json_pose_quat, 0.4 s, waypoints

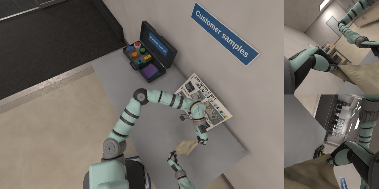R 394 146 244, 46 74 -50, -78 60 18, 0, tips 12 35 105, 14 43 105, 3 40 106. L 516 175 403, 5 -38 -92, -13 91 -38, 0, tips 12 -33 105, 19 -39 104, 7 -41 106. Base. Camera 200 131 1207, 6 43 -90, 98 -17 -2
{"right": {"position": [0.394, 0.146, 0.244], "rotation": [0.411, -0.340, 0.796, 0.287], "gripper": 0.000, "thumb": [0.012, 0.035, 0.105], "index": [0.014, 0.043, 0.105], "middle": [0.003, 0.040, 0.106]}, "left": {"position": [0.516, 0.175, 0.403], "rotation": [0.011, -0.069, 0.978, -0.195], "gripper": 0.000, "thumb": [0.012, -0.033, 0.105], "index": [0.019, -0.039, 0.104], "middle": [0.007, -0.041, 0.106]}, "base": [0.000, 0.000, 0.000]}

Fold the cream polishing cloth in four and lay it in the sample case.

{"right": {"position": [0.382, 0.138, 0.262], "rotation": [0.353, -0.300, 0.853, 0.240], "thumb": [0.015, 0.057, 0.095], "index": [0.016, 0.031, 0.100], "middle": [0.004, 0.031, 0.101]}, "left": {"position": [0.530, 0.170, 0.393], "rotation": [0.010, -0.074, 0.983, -0.167], "thumb": [0.015, -0.056, 0.096], "index": [0.015, -0.026, 0.098], "middle": [0.004, -0.033, 0.101]}}
